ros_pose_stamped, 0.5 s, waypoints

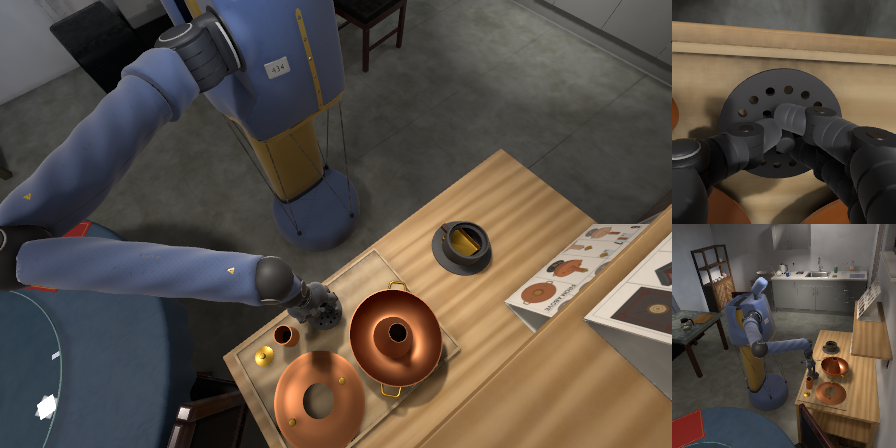R 681 -350 62, 7 12 -99, 1 99 13, 0, tips 0 -13 176, 15 2 174, -15 16 179. Base. Camera 869 -348 978, -37 20 -91, 61 79 -8
pose: {position: {x: 0.6805, y: -0.3505, z: 0.0622}, orientation: {x: 0.007, y: 0.997, z: 0.063, w: 0.037}}
gripper: {position: 0.0000}
thumb: {thumb_x: 0.0000, thumb_y: -0.0134, thumb_z: 0.1758}
index: {index_x: 0.0152, index_y: 0.0017, index_z: 0.1745}
middle: {middle_x: -0.0152, middle_y: 0.0155, middle_z: 0.1787}
base: {forward: 0.0000, left: 0.0000, turn_left: 0.000}

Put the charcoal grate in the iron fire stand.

pose: {position: {x: 0.6804, y: -0.3504, z: 0.0687}, orientation: {x: 0.007, y: 0.997, z: 0.062, w: 0.036}}
thumb: {thumb_x: 0.0000, thumb_y: 0.0041, thumb_z: 0.1674}
index: {index_x: 0.0152, index_y: -0.0052, index_z: 0.1713}
middle: {middle_x: -0.0152, middle_y: -0.0054, middle_z: 0.1697}
